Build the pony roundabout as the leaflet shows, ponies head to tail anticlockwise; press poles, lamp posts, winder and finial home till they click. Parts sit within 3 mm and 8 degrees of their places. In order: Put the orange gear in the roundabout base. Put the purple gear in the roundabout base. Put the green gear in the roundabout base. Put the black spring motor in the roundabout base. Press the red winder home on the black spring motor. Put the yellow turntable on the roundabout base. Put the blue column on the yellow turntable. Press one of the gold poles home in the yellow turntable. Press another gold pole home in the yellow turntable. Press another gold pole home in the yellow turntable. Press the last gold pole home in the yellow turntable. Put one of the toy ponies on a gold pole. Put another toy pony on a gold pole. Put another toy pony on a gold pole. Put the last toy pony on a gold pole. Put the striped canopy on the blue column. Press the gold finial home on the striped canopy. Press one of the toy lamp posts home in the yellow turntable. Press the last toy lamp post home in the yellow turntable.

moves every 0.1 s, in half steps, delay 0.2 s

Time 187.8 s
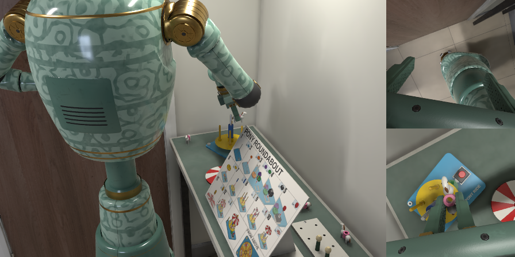C528 R533678606533594503509500400017e532622534 L391677587506598521595500470110e317610565

R525500520499448503500
R518504518500448504500
R513506516501448502500
R508508514500448500500
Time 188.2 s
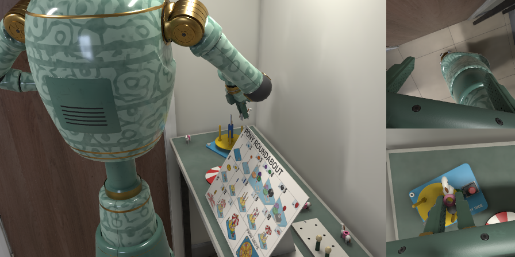C528 R540678610528595515547500412017e540616532 L391677587506598521595500470110e317610565

R503508514500448500500
R496510512500448500500
R493510509502448499500
R490512508502448499500
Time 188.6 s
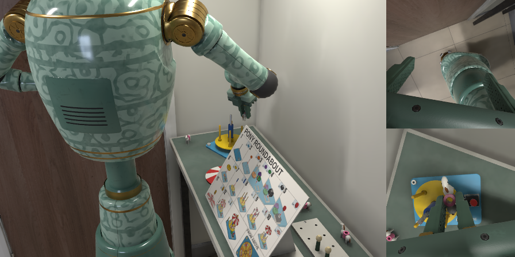C528 R541680614520595524578500437017e544612531 L391677587506598521595500470110e317610565

R490514506502448499500
R487518505504452500500
R488526503503464501500
R492532501502476499500
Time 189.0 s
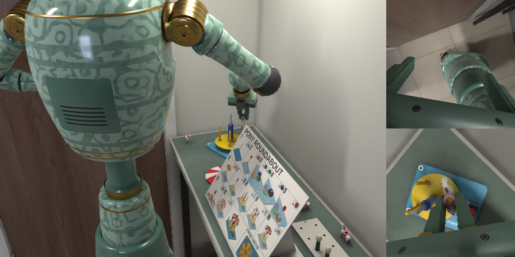C528 R539683616509594531596500472017e546610530 L391677587506598521595500470110e317610565

R496526502502488499500
R498516501
R499508498
hold
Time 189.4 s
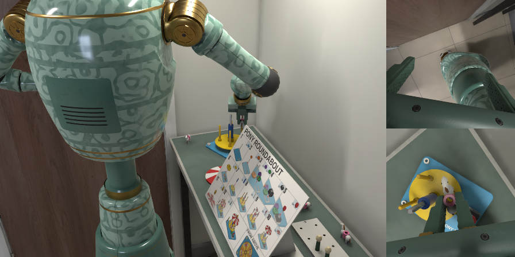C528 R538689616504594534599500487017e545611530 L391677587506598521595500470110e317610565

hold
R500498500
hold
hold
R500498500
R501498502
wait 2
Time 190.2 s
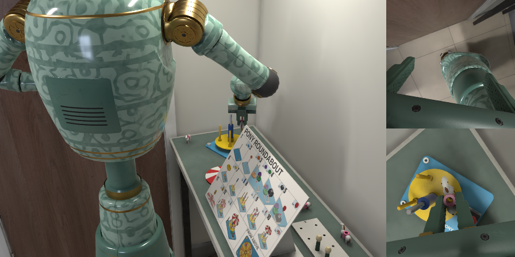C528 R537690616504594534599500486017e545612531 L391677587506598521595500470110e317610565

hold
R499500498
R499504498500498500500
R500506500
R500506500
R499508498
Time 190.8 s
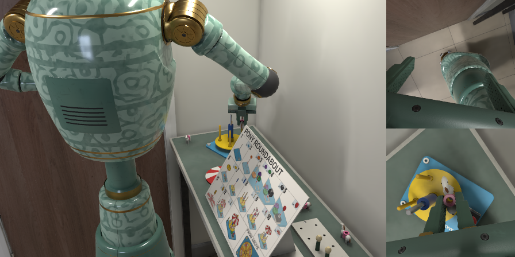C528 R537690616504594534599500487017e545612531 L391677587506598521595500470110e317610565

R499510498
R500508500
R500506500
R500504500
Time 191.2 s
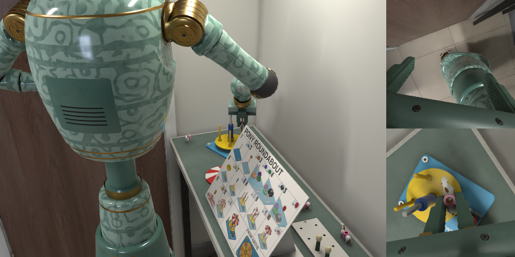C528 R537692616504594534599500487017e544612531 L391677587506598521595500470110e317610565

hold
hold
hold
R500508500
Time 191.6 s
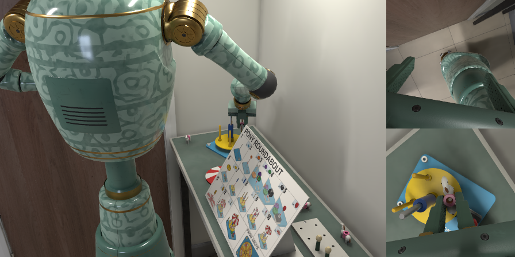C528 R537693616504594534599500487017e543613531 L391677587506598521595500470110e317610565

R500520500
R500536500
R499550503
R499550503
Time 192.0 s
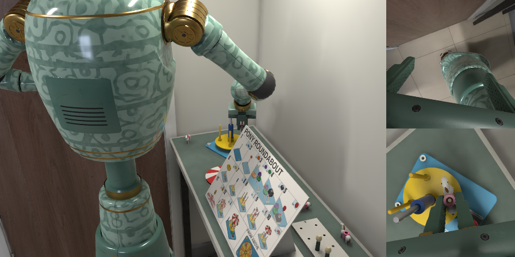C528 R538697616504594534599500487017e542614532 L391677587506598521595500470110e317610565

R500540500
R499524498
R500512500500500500510
R500504500500500500507
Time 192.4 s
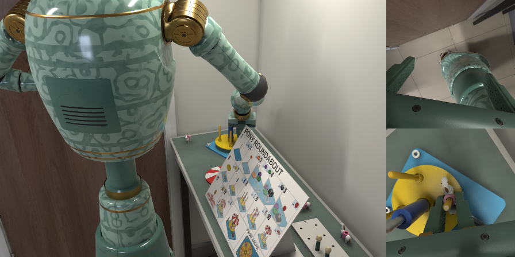C528 R538707617504594534599500487017e537617536 L391677588506598521595500470110e317610565

hold
hold
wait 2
R499494498
R500484494
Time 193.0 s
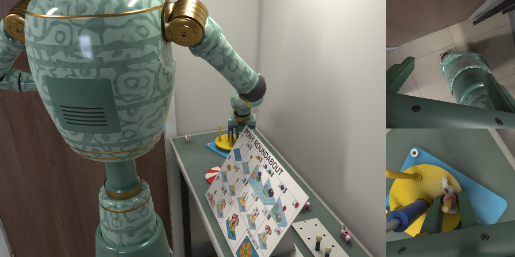C528 R537707617504594534599500487024e536618536 L391677587506598521595500470110e317610565

R500464489
R499446483
R505444474502500499500
R513454464504500500500
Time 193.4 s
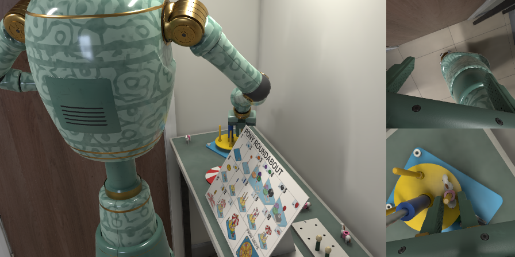C528 R537702615504594534599500487024e539616533 L391677588506598521595500470110e317610565

R532472446509502501500e538472435
R551488425513504499503e538468419
R565498411512512497500
R570504406510520498500
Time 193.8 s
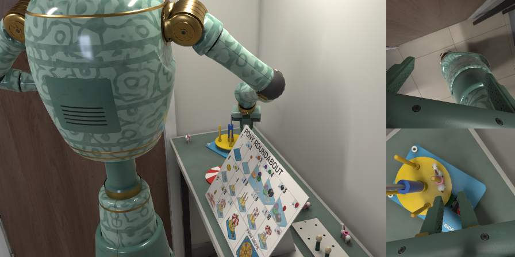C528 R542693605505592539599500486024e548610522 L391677588506598521595500469110e317610565

R567504412506530500500
R563502418502538499500
R555500423496546502500
R546502427494550502504e500488463
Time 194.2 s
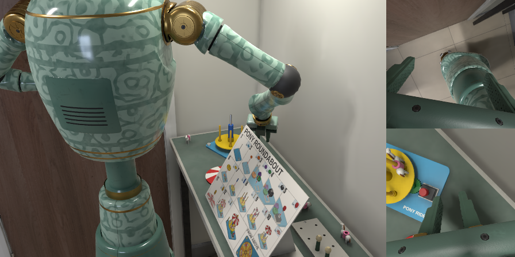C528 R557694585514590542595501468027e554601506 L391677587506598521595500470110e317610565

R536506431493550503500e496496469
R530510431492550506500
R524512432492550508500
R518516428490548508503
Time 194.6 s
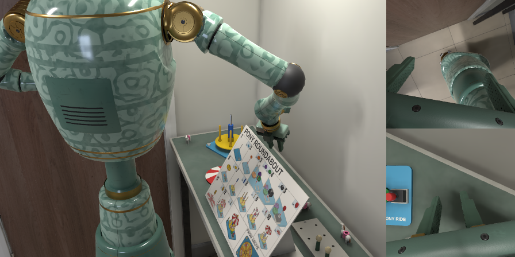C528 R566695569525592531577501436031e555598497 L391677587506598521595500470110e317610565

R515520420490546508500
R513520415493546509500
R512520404495542509500e500482468
R515520394497534508500e501476465
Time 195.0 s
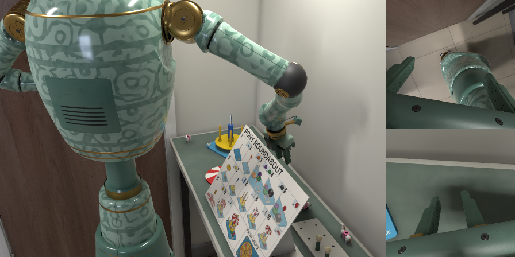C528 R570699552527595515548500412034e555596493 L391677587506598521595500470110e317610565

R516516385498524505500e503464466
R519510384498514505500e505458470
R521506388e503462471
R522504400e503468477
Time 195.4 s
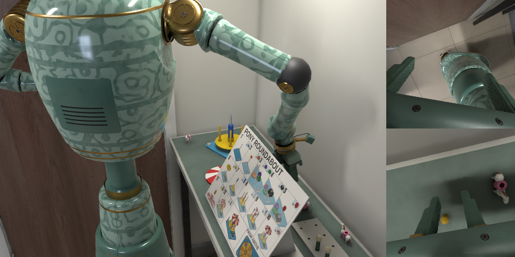C528 R574703528524597507527501404034e555590486 L391677587506598521595500470110e317610565

R516502429e499480483
R509500458500498500500
R503500481
hold
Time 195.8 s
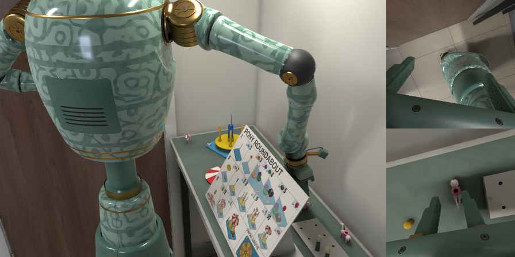C528 R577703509523597507526501403034e556583480 L391677587506598521595500470110e317610565

hold
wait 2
R500506500
R500518500499500498497
R500532500
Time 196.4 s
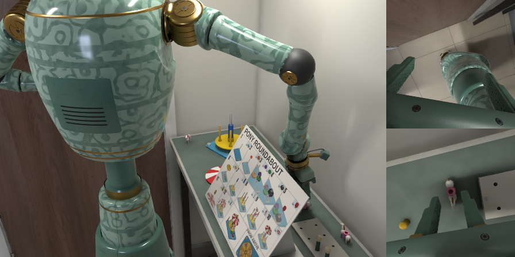C528 R578703508523597507526501403034e555583480 L391677587506598521595500470110e317610565

R499542498499500498496
R500542500
R500536500
R500522500
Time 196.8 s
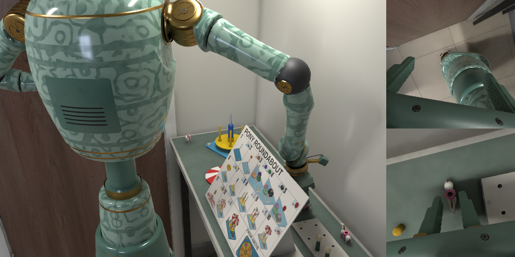C528 R578710508524597506526500404026e553590480 L391677587506598521595500469110e317610565

R500510500
R500504500
hold
hold
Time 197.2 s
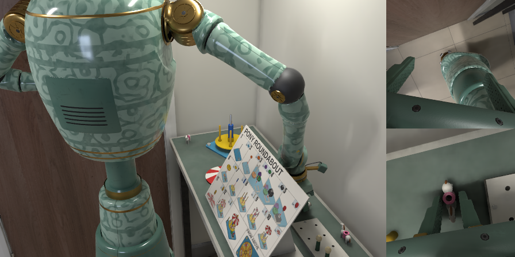C528 R578716508524597507526500404026e550595481 L391677587506598521595500470110e317610565

R498498501500500500482
hold
hold
hold
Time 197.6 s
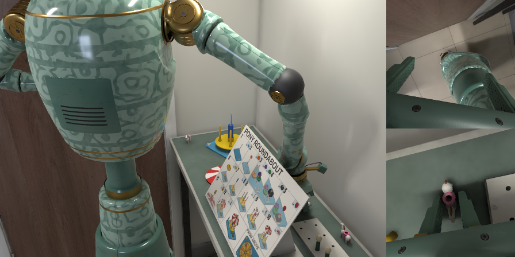C528 R578716508524597507526500404017e550596481 L391677587506598521595500470110e317610565

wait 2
R500492500
R500484500500502500500
R501472502500510500500
R503464503500518500500
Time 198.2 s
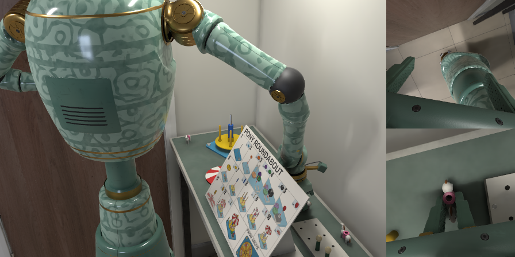C528 R578715508524597506526500403017e551595481 L391677587506598521595500470110e317610565

R502476506499532498500
R503492507500544496500e490512491
R504498509500550496500e484526492
R503500512499552498500
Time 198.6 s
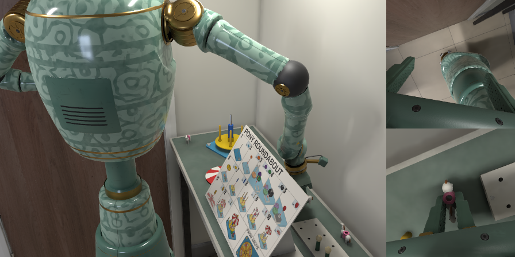C528 R578709509526597501507499400017e552590480 L391677587506598521595500470110e317610565

R502500514499552498500
R500498515498550496500
R498498516498550496500
R498498516498552496500
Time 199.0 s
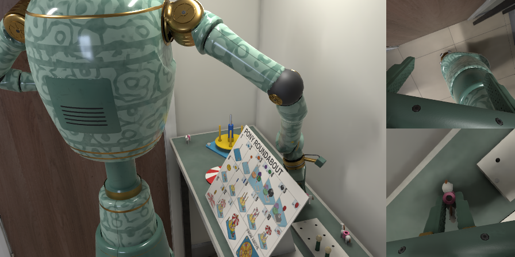C528 R579709512527596490468499405017e549596479 L391677587506598521595500470110e317610565

R494496518499552498500
R493494520499550498500
R492492523497550499500
R489492526497550499500
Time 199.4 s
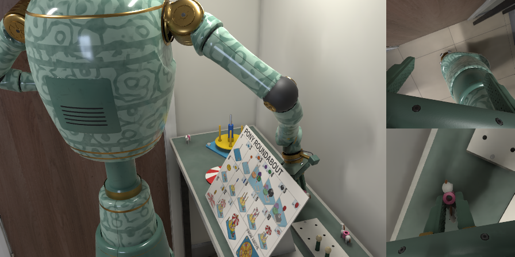C528 R578709516523595480434500425017e547601482 L391677587506598521595500470110e317610565

R486490529500552500500e489526522
R483486533500552500500
R480484536500550500500
R478482541500550500500
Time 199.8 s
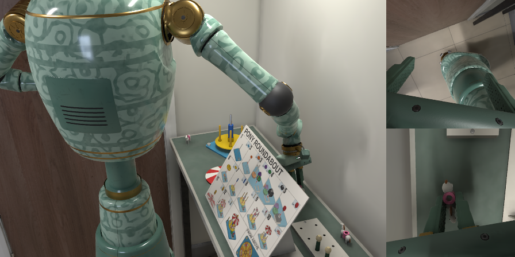C528 R576707522513595472410499456017e545607487 L391677587506598521595500470110e317610565

R474478547503550501500
R469474552503550501500
R467470557503550501500
R465470562503550501500
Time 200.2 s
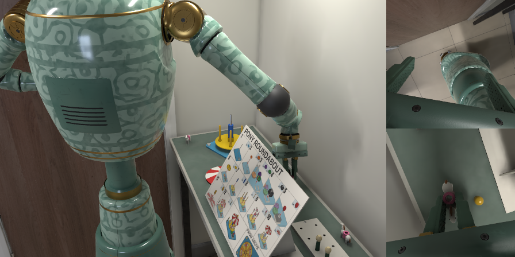C528 R570702532501595469400499493017e545610492 L391677587506598521595500470110e317610565

R460468566504548498500
R457466569504548498500
R456464572504546500500
R453466575504546500500e493514531
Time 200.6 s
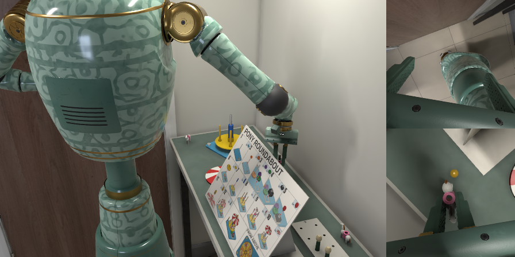C528 R562695546491596473405500530017e545612498 L391677587506598521595500470110e317610565

R449468577502546499500
R449472577502546499500
R448476578502546499500
R448482578502546499500
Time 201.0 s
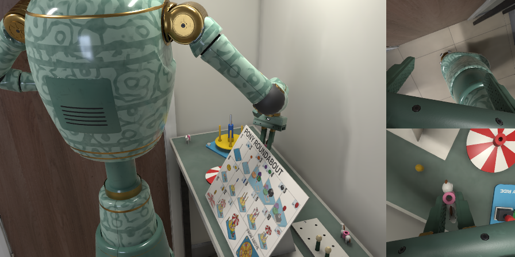C528 R552688563483597480421499561017e544614505 L391677587506598521595500470110e317610565

R449488577500546500500
R449492577499548503500
R453494575501548502500e472520548
R456494572501548502500e470520543
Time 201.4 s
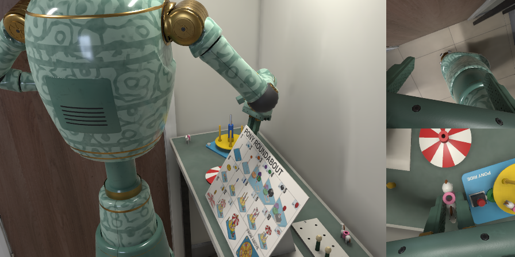C528 R540684580478597487447499585017e542617516 L391677587506598521595500470110e317610565

R459496569500550500500
R465498566502550499500
R469502560501546497500
R474508552501542497500
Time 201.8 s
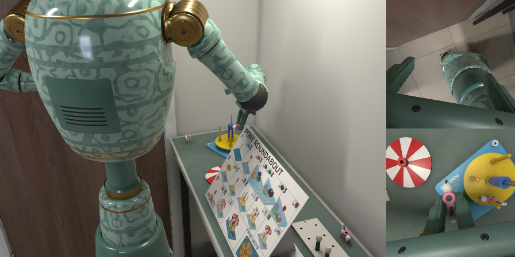C528 R531684596473596496482500598017e536621526 L391677587506598521595500470110e317610565

R484520535502528499500
R492528518502514499500
R496526506500506500500
R500516500
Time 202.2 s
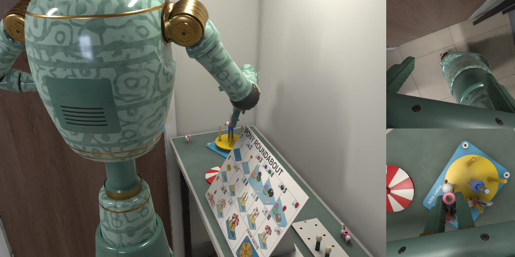C528 R526687606474596503508499600017e531623533 L391677588506598521595500470110e317610565

hold
R500500500
hold
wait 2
R500502500
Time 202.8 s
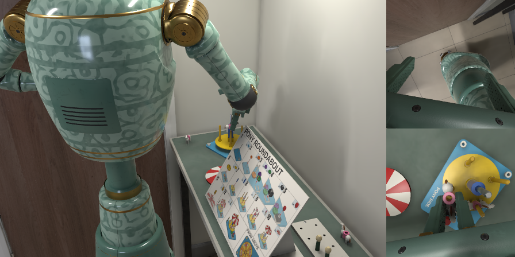C528 R526690606474597503510499600017e529624534 L391677587506598521595500470110e317610565

R502504499500498500500
R501506497500496500500
R501508497
R500510500
R500508500
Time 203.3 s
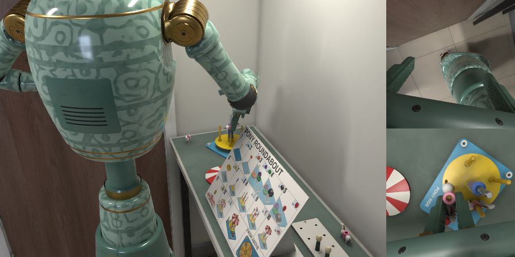C528 R526691606474596503508499600017e529624535 L391677587506598521595500470110e317610565

R500508500
R499506498
hold
hold
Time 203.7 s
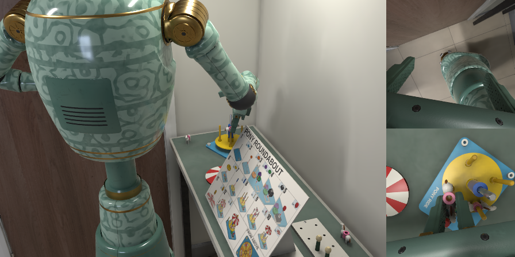C528 R526693606474597503508499600017e528624535 L391677587506598521595500470110e317610565

R500500500
hold
R500502500
R500508500
R500518500
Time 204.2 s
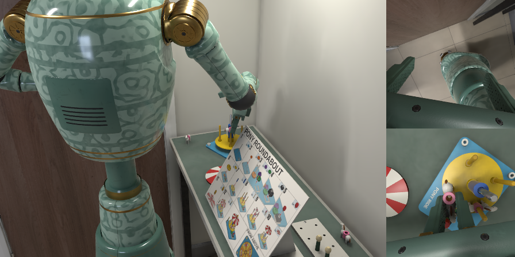C528 R526693606474597503508499600017e528624535 L391677587506598521595500470110e317610565

R500536500
R497550499
R497548499501500497500
R500540500
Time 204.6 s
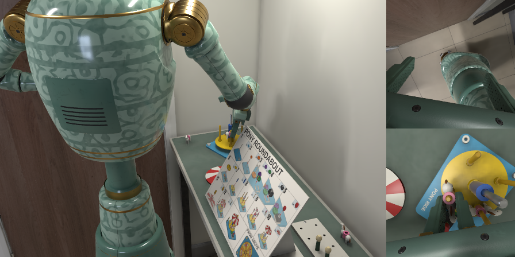C528 R526701606474596502508500600017e525625538 L391677587506598521595500470110e317610565

R499526498
R500512500500500500510
R498504501500500500507
hold
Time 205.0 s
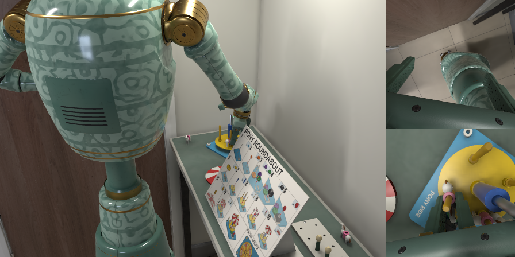C528 R526707606474597503508499600017e523625540 L391677587506598521595500470110e317610565

hold
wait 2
R502494499
R504484498
R506466500
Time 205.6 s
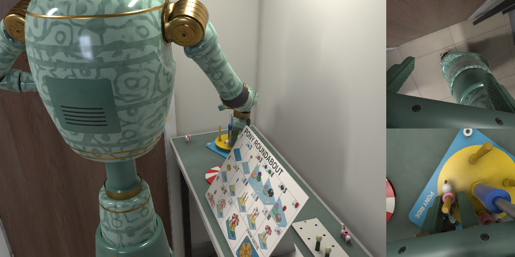C528 R526707606474597503508499600024e523625541 L391677587506598521595500470110e317610565

R512448497500498500500
R517436495499494503500
R518434491499488503500
R519444479499476507500
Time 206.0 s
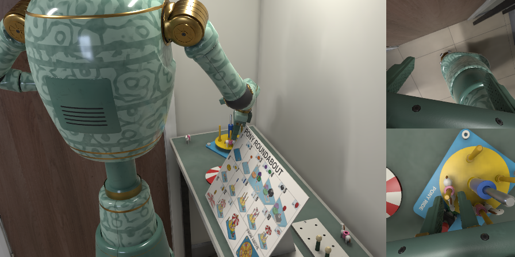C528 R528699606474597503507499600024e526625537 L391677587506598521595500470110e317610565

R523460462498462512503
R523474445498456512500
R523482434497454510500
R524486427496454510500
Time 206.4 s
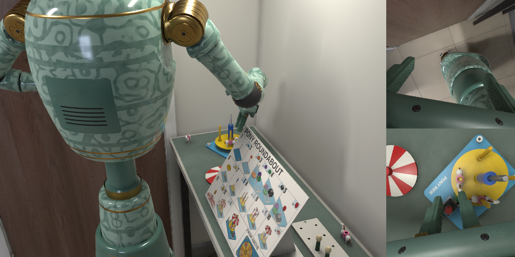C528 R533688600469595496485499599027e532622534 L391677588506598521595500470110e317610565

R526490420496454510500
R527494418495454509500e519490462
R528496415494454507503e517490463
R530498414492454508500e521488461
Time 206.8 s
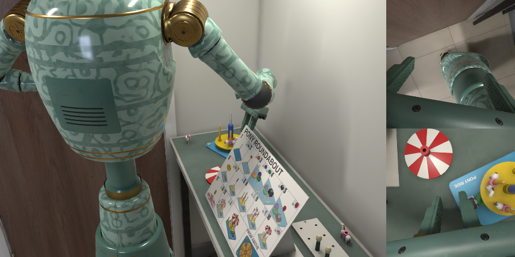C528 R538685583466593483452499588027e539619525 L391677588506598521595500470110e317610565

R533502413492454508500e520488459
R535504412492456506500e517486456
R537506411493458505500e514484455
R540508408493458505500e511486454
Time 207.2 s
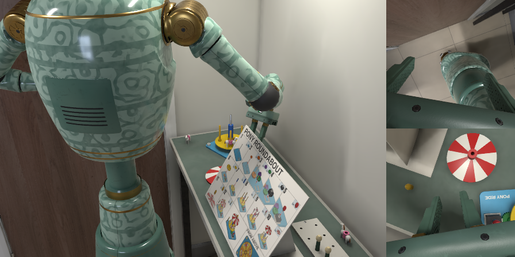C528 R545685564471590467425499566030e543617516 L391677587506598521595500470110e317610565

R542510407491456504503
R543512409490458502500
R545514410492460501500
R547516409492460501500
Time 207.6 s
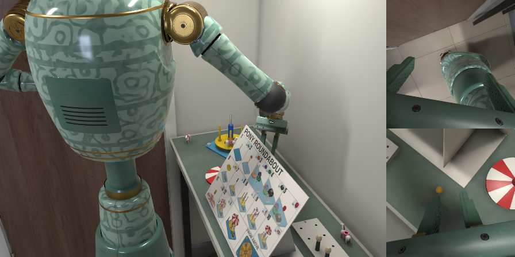C528 R554687544481587454407500538033e545613506 L391677587506598521595500470110e317610565

R550516410492458501500e498488453
R551516410492458501500e495488452
R552518410494460500500
R554520411493462499503
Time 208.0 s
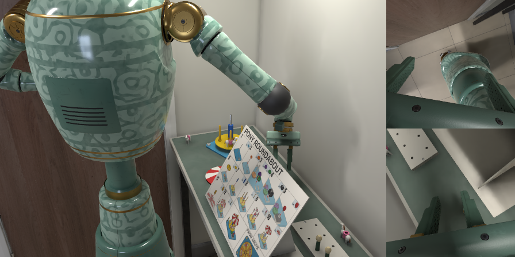C528 R564691524495584445400499507033e546610495 L391677587506598521595500470110e317610565

R557522412493462499500
R559524413495462498500
R562524414497464497500
R565526415497466499500
